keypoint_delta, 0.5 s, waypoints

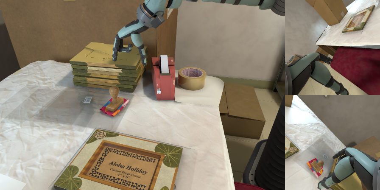R -42 241 576, -1 100 0, -95 -1 31, 52, tips 13 -5 105, 13 84 105, 5 37 63. L 395 292 369, 0 100 0, 60 0 80, 81, tips 13 10 103, 18 -89 104, 3 -89 105. Camera 418, -1 53 85, 100 2 0

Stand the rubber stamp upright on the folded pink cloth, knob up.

R516486494497500503505500499t500500500i500500500m500500499 L500500500500500500500500500
